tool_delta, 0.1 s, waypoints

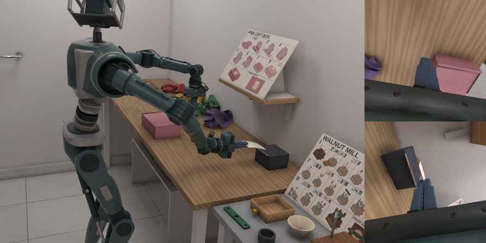R 321 664 1578, 92 7 38, 7 -100 2, 0. L 94 617 1911, 0 100 -1, -92 -1 -39, 0. Base. Camera 1586, 2 34 94, 100 -6 0

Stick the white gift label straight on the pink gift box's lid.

R500500500500501500500 L500500500500500500500 B494511498
